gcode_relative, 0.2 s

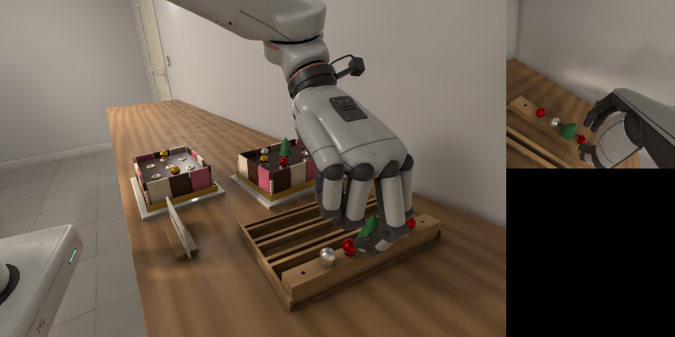R 655 -174 895, -1 1 -100, 8 -100 -1, 35, tips 21 38 177, 34 95 178, 9 95 178, -14 57 94, -30 55 85. Camera 438 -406 1121, 27 87 -41, 94 -33 -6

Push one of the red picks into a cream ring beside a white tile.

G91 G1 X0.4 Y-0.9 Z0.3 A-0.2 B0.2 C0.1 S35.3
